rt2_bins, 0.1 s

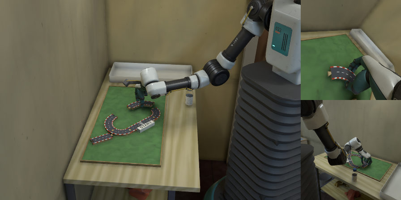R 449 -461 717, 0 -1 -100, -18 -98 1, 32, tips 15 24 124, 24 71 125, 7 71 125, -10 42 56, -22 41 51. Base. Camera 1055 889 1636, -37 -77 -52, -90 43 1

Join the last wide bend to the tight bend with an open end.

0 128 131 132 128 128 115 209 128 128 128 128 128 128 128 128 128 128 128 128 128 128 128 128 128 128
